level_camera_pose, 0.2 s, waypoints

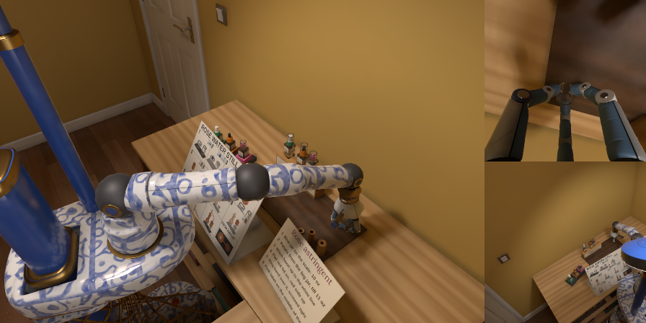R 325 947 696, 16 99 3, -35 3 94, 21, tips 0 -18 146, 15 9 146, -17 10 146. Base. Camera 978, -3 68 74, 100 4 0
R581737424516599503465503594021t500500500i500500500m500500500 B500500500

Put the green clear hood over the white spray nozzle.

R581735424517599503465503594006t500514493i481489489m519490490
